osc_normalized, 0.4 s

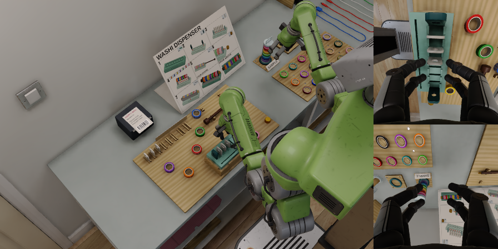R 541 -387 207, 28 0 -96, 0 100 0, 50, tips 18 -33 147, 18 33 147, -18 33 147, -18 -33 147. L 422 25 106, -4 0 -100, 100 2 -4, 40, tips 18 28 147, 18 -28 147, -18 -28 146, -18 28 146. Base. Camera -86 640 1462, 42 -33 -84, -68 -74 -5

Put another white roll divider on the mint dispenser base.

[0.000, 0.000, 0.000, 0.000, 0.000, 0.000, 0.20, 0.000, 0.000, 0.000, 0.000, 0.000, 0.000, 0.000, 0.000, 0.000, 0.000, 0.000, 0.000, 0.235, 0.229, 0.153, 0.000, 0.000, 0.000, 0.37, 0.000, 0.000, 0.000, 0.000, 0.000, 0.000, 0.000, 0.000, 0.000, 0.000, 0.000, 0.000, 0.000, 0.000, 0.000]
